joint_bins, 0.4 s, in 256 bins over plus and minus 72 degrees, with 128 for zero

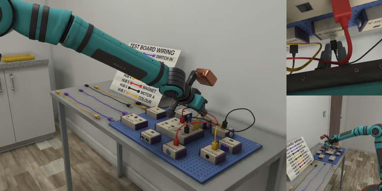R joints 50 16 103 50 20 -61, 665 -628 828, 66 -38 -65, 49 87 0, 15. Camera -285 -760 1199, 88 35 -31, 37 -93 0

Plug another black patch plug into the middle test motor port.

128 129 128 131 128 126 25
